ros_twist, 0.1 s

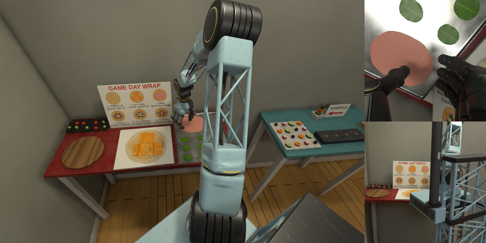R 602 -317 78, 0 -4 -100, 3 100 -4, 56, tips 0 -45 176, 30 34 178, 0 35 178, -30 35 178. Base. Camera 5 154 839, 56 -43 -71, -60 -80 0

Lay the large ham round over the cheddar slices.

twist: {linear: {x: 0.000, y: 0.000, z: 0.000}, angular: {x: 0.00, y: 0.00, z: 0.00}}
gripper: {position: 0.053}
thumb: {thumb_x: 0.000, thumb_y: -0.013, thumb_z: -0.005}
index: {index_x: 0.000, index_y: -0.011, index_z: -0.005}
middle: {middle_x: 0.000, middle_y: -0.011, middle_z: -0.005}
ring: {ring_x: 0.000, ring_y: -0.011, ring_z: -0.005}
cmd_vel: {linear: {x: 0.000, y: 0.000}, angular: {z: 0.00}}
